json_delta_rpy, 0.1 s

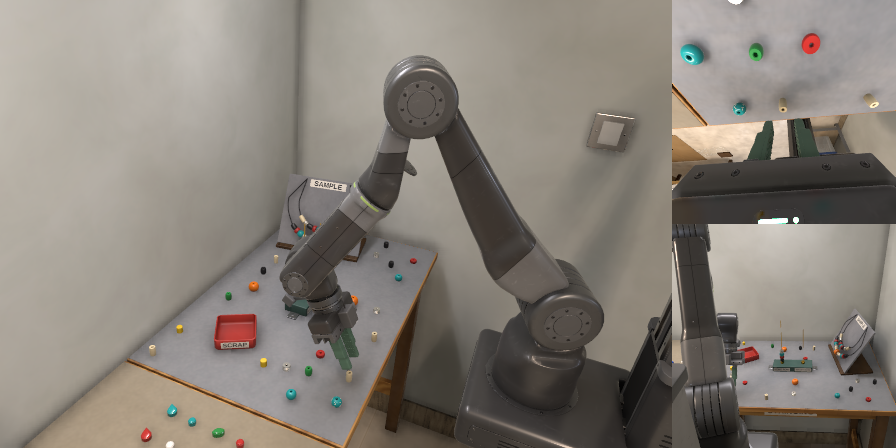R 398 79 61, -42 0 -91, 1 -100 0, 28. Base. Camera 162 776 748, 33 -82 -47, -91 -40 5

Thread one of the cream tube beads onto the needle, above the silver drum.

{"arm": {"position": {"x": -1.0, "y": -0.2, "z": -1.7}}}
